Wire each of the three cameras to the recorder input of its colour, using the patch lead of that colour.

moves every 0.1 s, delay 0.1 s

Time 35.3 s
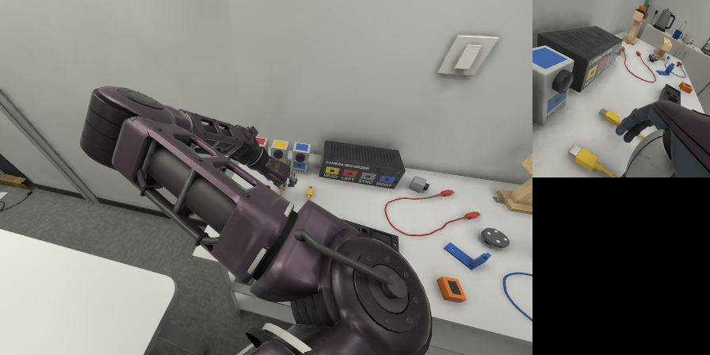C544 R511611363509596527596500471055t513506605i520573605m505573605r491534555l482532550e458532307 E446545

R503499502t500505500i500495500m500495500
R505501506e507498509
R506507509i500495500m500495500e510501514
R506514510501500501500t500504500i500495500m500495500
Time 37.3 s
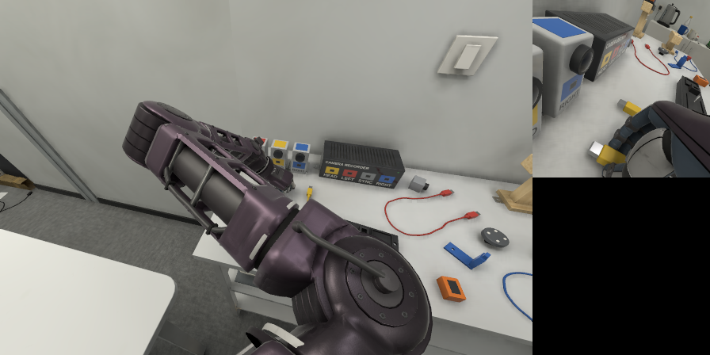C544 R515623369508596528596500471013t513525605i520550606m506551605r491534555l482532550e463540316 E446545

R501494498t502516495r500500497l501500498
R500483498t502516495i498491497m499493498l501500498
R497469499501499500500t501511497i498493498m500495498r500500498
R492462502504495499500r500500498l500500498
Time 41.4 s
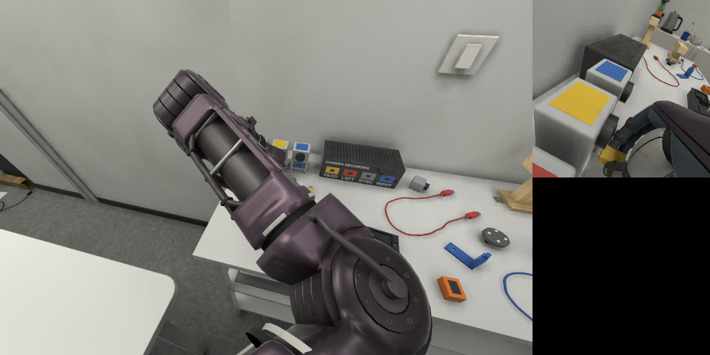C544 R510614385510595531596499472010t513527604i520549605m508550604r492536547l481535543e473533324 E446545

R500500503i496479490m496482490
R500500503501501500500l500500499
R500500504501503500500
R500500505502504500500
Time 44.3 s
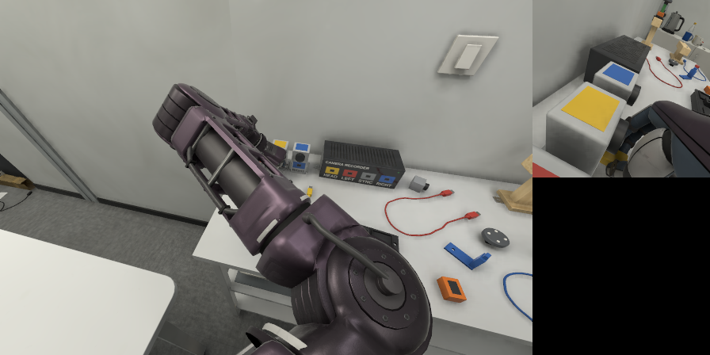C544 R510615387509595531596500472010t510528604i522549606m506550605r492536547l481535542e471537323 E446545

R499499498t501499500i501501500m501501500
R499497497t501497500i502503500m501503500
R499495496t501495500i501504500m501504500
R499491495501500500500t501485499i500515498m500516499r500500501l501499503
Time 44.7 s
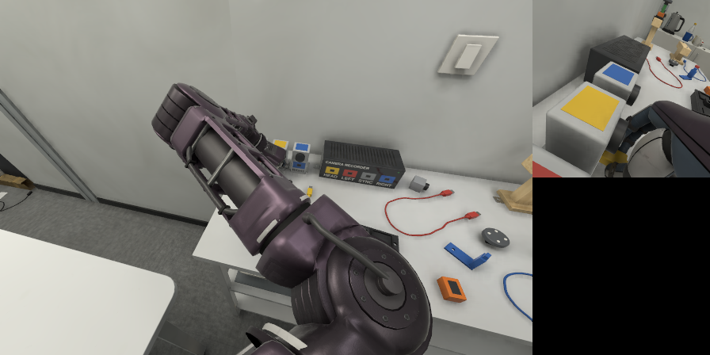C544 R510614387509595531596499473015t511525604i522552606m507553605r492536547l481535542e471537323 E446545

R497486489503500499500t501484500i499518499m499517500r500498505l500499503
R496483483504500499500t501489500i498513499m498511500r500499504l501498505
R494484477505500499500l500499503
R494486476505500498500t501499500i499500500r500498503l500500502
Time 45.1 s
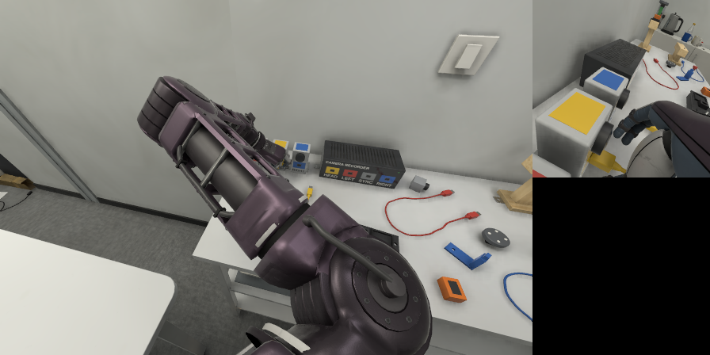C544 R509610384510594534596500473046t512511604i521568605m506569605r492534551l482534546e468533319 E446545

R495490479505500498500r500498503l500500501
R496493484l500500501e492492487
R498497491502500500500r500501502l501499502e497494494
Re500497499
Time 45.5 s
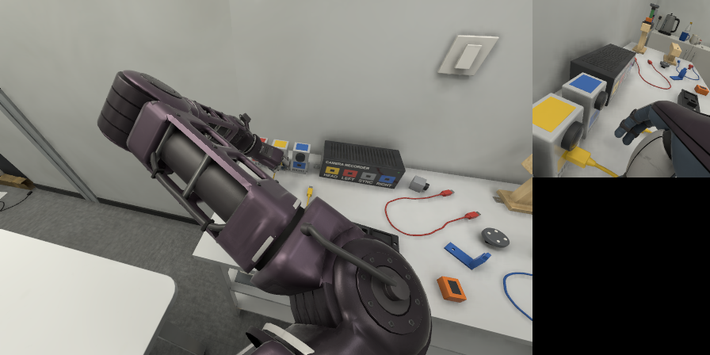C544 R507606376512591540596499473047t513510604i520569605m505569605r492533554l482533548e463529311 E446545

hold
hold
hold
R504497493499500500500t500496500i500505500m500504500
R510496487498500501500e505488500
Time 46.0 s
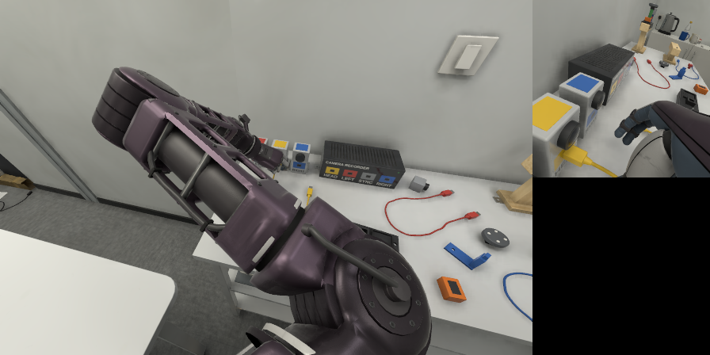C544 R507606376511591540596500473047t513510604i520569605m505569605r492534555l482532550e462528311 E446545

R522494478495499501500e511478502
R534493471492498502500i500501500e517473505
R545494466490498503500m500501500
R549496465489498503500
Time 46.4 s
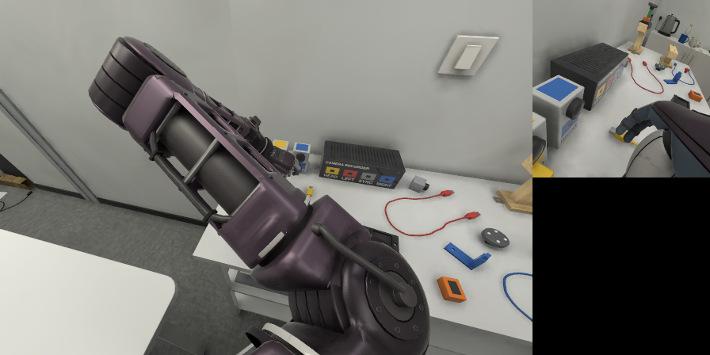C544 R517604367509594533597500475055t512506604i520573605m505573605r492534555l482532550e466521311 E446545

R544503469490498502500
R534510475492498502500
R521513484495499501500
R511512492
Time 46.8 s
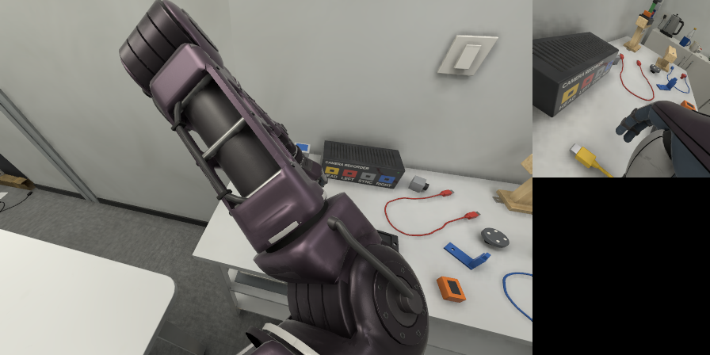C544 R532606356505597522597500478055t512506604i520573605m505573605r492534555l482532550e475514316 E446545

R504507497499500500500
R501503498
hold
hold
R501503503500501500500t500506500i500494500m500495500
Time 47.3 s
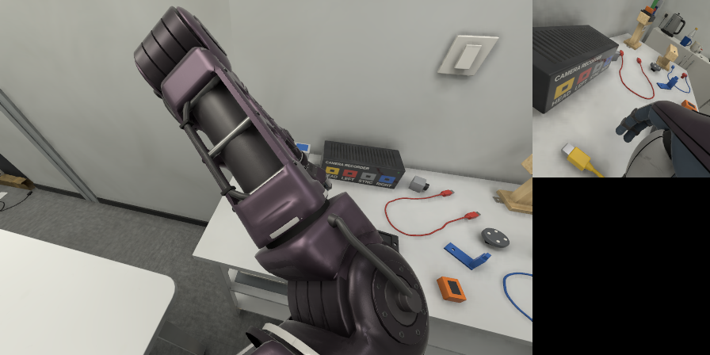C544 R534609355504598520597500478055t512506604i520573605m505573605r492534555l482532550e477516319 E446545

R502507508500502500500
R503513512500503500500i500495500m500495500
R504516513500504500500t500504500i500495500m500495500
R504519511t500504500i500495500m500495500
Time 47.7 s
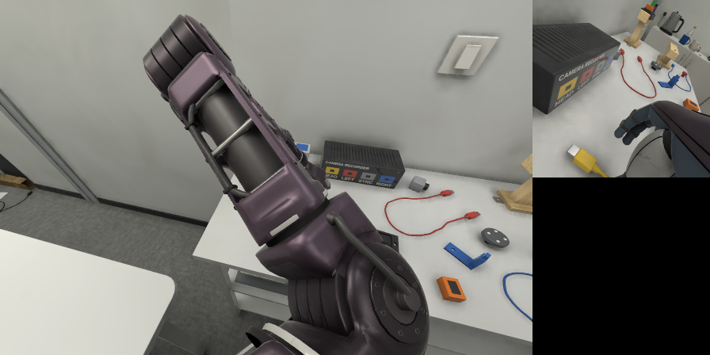C544 R534611357505598520597500476045t513511604i520568605m505568605r492534555l482532550e478519321 E446545

R503520509501503500500t500504500i500495500m500495500
R502520505t500504500i500495500m500495500
R501517503t500504500i500495500m500495500
R500512500500500500500t500504500i500496500m500495500
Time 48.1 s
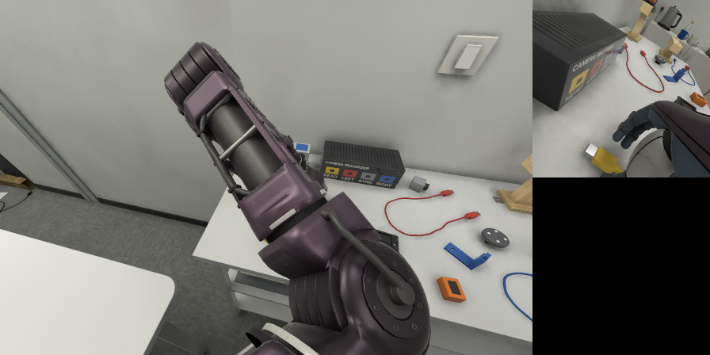C544 R536619361506598520596500472034t513515604i520562605m505562605r492534555l482532550e479526326 E446545

R500508500t500504500i500496500m500495500
R500504499t500504500i500496500m500495500
Rt500504500i500496500m500495500
Rt500504500i500496500m500495500
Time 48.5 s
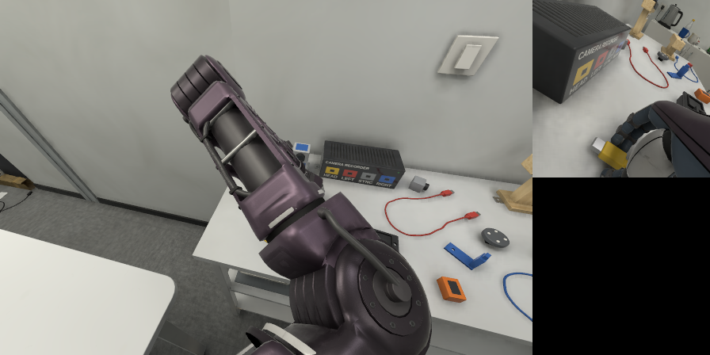C544 R536623362506598520596500471024t513520604i520556605m505556605r492534555l482532550e480530327 E446545

Rt500504500i500496500m500495500
Rt500504500i500495500m500495500
Rt500504500i500495500m500496500
Rt499500500i500495500m500501500
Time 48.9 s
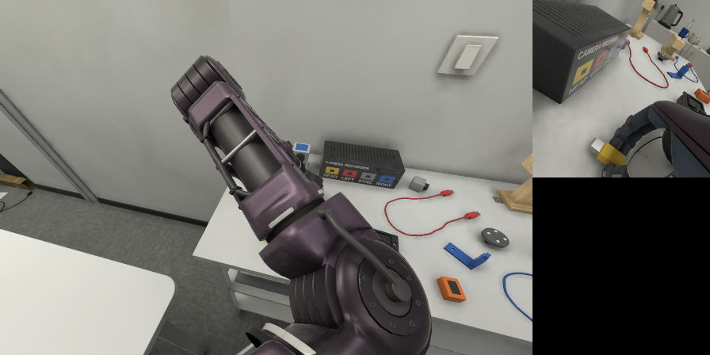C544 R536623362506598520596500472015t513524605i520552605m505550605r492534555l482532550e480530327 E446545

Rt500506498i499498499m500499499
Rt501512496i499497498m500496498r500500498l500501498
R500498499t502517495i499495498m499493498l500500498
R500492499t502514496i499494498r500500497l501500498
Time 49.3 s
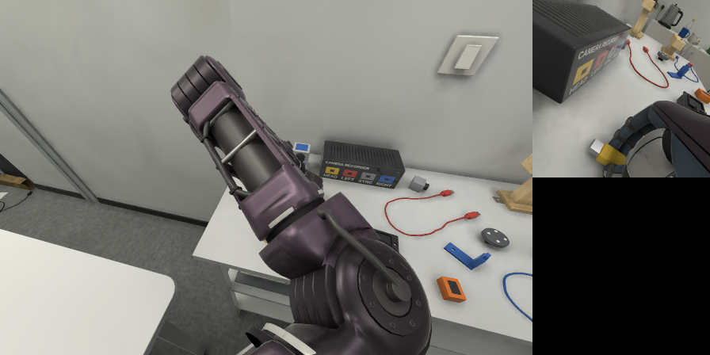C544 R536623362506598520596500472013t512525604i520550605m506550605r492534555l482533549e480530327 E446545

R501482499500499500500t501511497m499494498l501500498
R503469498501497500500t501508498i499494498r500500498
R509461497504493499500m500495498r500500498l500500498
R519461495508488498500r500500498l500500498
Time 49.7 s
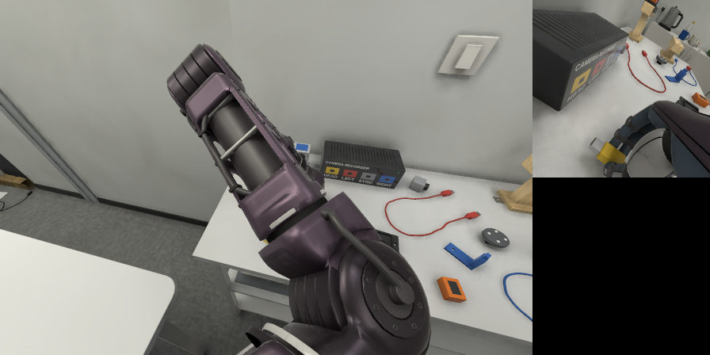C544 R536617362505598520596500473012t513526604i520551605m505550605r492534552l483533547e480524325 E446545

R528472495513483497500i499495498r499500498
R535488496517480498500
R533504501517482499500t501510497r500501498l500501499
R525516509513486499500t501512496i499494498m500494497
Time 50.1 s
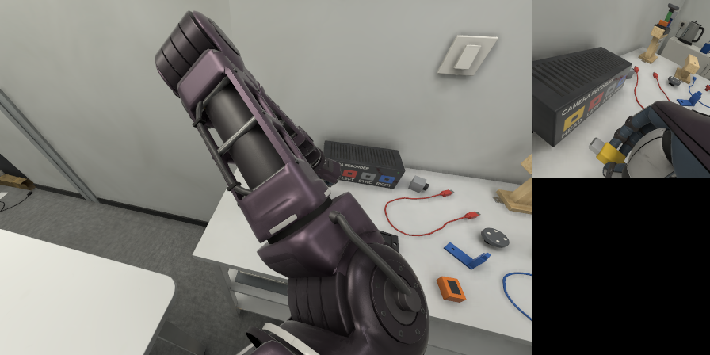C544 R546606361502593536600500493012t513525604i520550605m505550605r492533550l482533545e481518323 E446545

R514521514508491499500t501510497i499495498m500495497l500501499
R506519514r500501499l500501499
R502512509t500511497
R500505503t500510498m500496499r499501499l500501499
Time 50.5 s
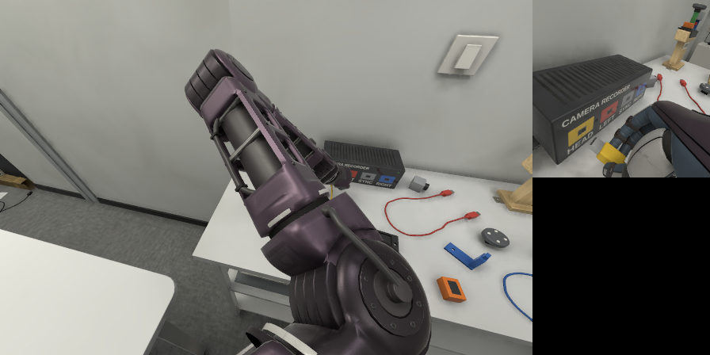C544 R553613366497588547600500507012t513525604i520550605m505549604r492535548l482534544e484529330 E446545

hold
hold
hold
R506502503499495498500
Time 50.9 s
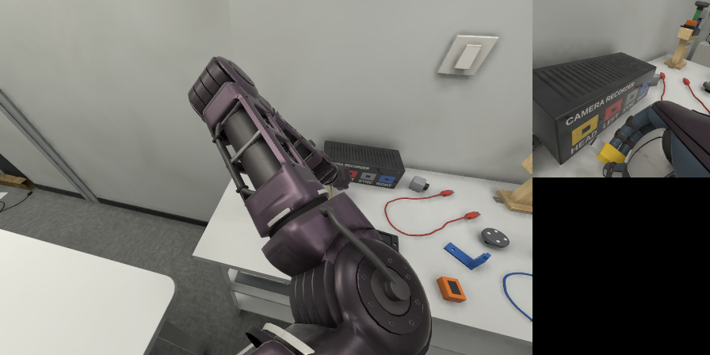C544 R553614367497588547600500507012t513525605i520550605m505550605r491535547l482535543e484531331 E446545

R511504507498492496500
R512505509499493496500
R507503509
R504501507
